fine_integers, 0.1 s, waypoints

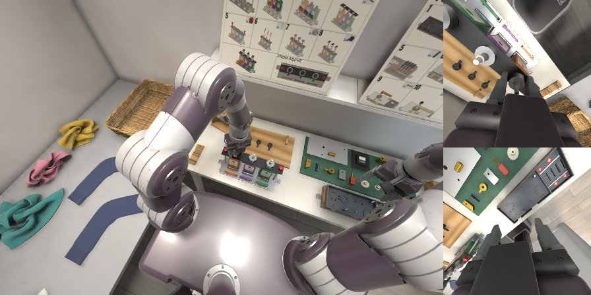R 376 -394 216, 0 1 -100, -53 -85 -1, 74. L 373 101 148, -1 0 -100, -59 81 0, 40. Base. Camera 5 23 819, 47 19 -86, 36 -93 0
37575,-39416,21551,-30105,8715,-22,7375,37308,10108,14822,9728,-29791,16,4007,0,0,0

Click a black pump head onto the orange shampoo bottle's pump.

37628,-39430,21517,-30112,8716,-59,7375,37415,10076,14801,9679,-29811,35,3913,18,60,4
